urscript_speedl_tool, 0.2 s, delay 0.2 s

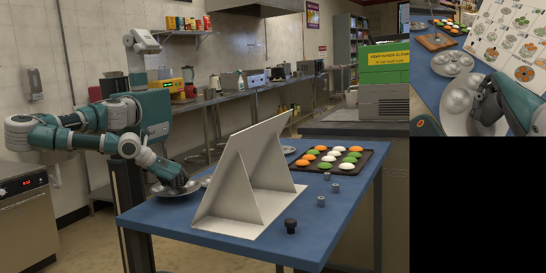R -135 402 1187, 10 91 39, 97 0 -23, 7, tips 18 31 106, 19 62 108, 7 44 67, -9 41 60, -21 40 54. Base. Camera 440, -2 20 98, 100 9 0

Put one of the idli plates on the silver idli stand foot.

speedl(in_tool([0.000, 0.000, -0.003, 0.00, 0.00, 0.00]), a=5)
rq_move(255)
set_thumb([0.000, 0.000, 0.000])
set_index([0.000, 0.000, 0.000])
set_middle([0.001, 0.000, -0.005])
set_ring([0.000, 0.000, 0.000])
set_little([-0.002, 0.004, -0.005])
set_base([0.000, 0.000, 0.00])
